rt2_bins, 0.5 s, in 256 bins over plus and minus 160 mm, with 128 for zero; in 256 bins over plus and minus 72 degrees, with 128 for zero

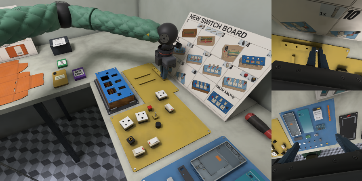R 703 -315 233, 0 0 -100, 0 -100 0, 110. L 824 269 22, 0 0 -100, -4 -100 0, 8. Base. Camera 459 -242 489, 28 69 -67, 90 -42 -6

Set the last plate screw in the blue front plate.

0 128 128 128 128 128 128 0 118 125 166 128 128 156 255 128 128 128
